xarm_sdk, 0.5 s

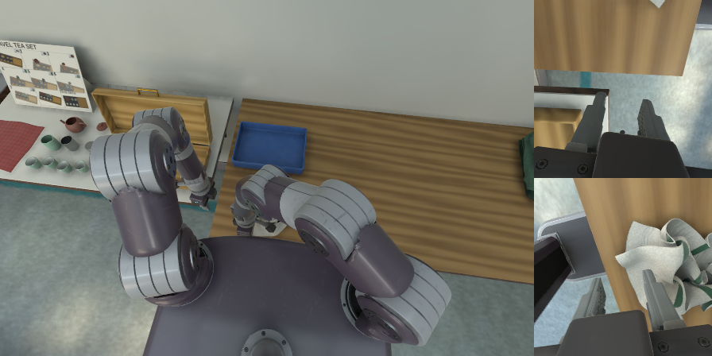R 276 116 78, 0 -1 -100, 100 -6 0, 46. L 352 283 116, 1 0 -100, -99 13 -1, 40. Base. Head 8 62. Camera 6 12 1023, 46 6 -88, 14 -99 0
right.set_servo_cartesian([275.7, 115.7, 78.2, -180.0, 0.5, 86.8])
right.set_gripper_position(419)
left.set_servo_cartesian([351.7, 282.6, 115.7, -179.5, -0.2, -97.7])
left.set_gripper_position(365)
base.move(0.0, 0.0, 0.0)
head.move(8.1, 62.0)

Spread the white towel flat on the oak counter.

right.set_servo_cartesian([274.8, 115.8, 76.9, -179.9, 0.6, 90.0])
left.set_servo_cartesian([351.8, 282.7, 115.7, -179.5, -0.2, -97.7])
